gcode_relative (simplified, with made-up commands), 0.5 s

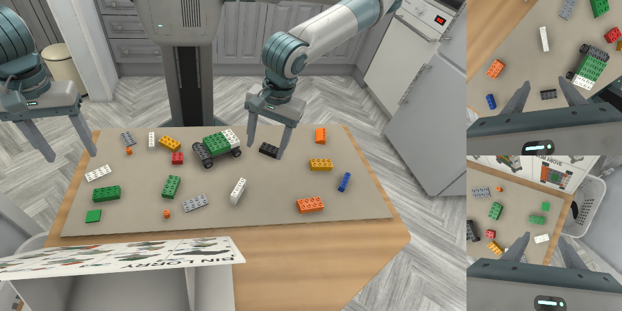R 650 -220 159, 1 0 -100, 15 -99 0, 76. L 605 240 110, -1 -1 -100, -56 -83 1, 76. Base. Camera 1064 92 594, -67 9 -74, 8 100 5

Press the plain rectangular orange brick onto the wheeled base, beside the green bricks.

T1 G91 G1 X0.1 Y0.4 Z0.0
T2 G91 G1 X87.7 Y76.8 Z-26.0 A-0.1 B0.2 C27.7 S76.3
